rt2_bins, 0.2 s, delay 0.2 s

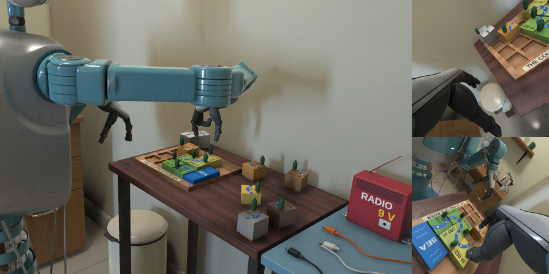R 549 -254 124, 1 1 -100, -10 100 0, 38, tips 15 10 124, 15 83 126, 7 43 74. L 436 43 58, -17 0 -99, -99 0 17, 96, tips 15 12 123, 21 -106 124, 4 -106 125. Base. Camera -431 -1052 559, 73 60 -33, 64 -76 5

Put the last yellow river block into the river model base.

0 115 85 128 128 128 155 153 128 128 128 128 128 128 128 128 128 128 128 128 128 128 128 0 128 128 128 128 128 128 128 128 128 128 128 128
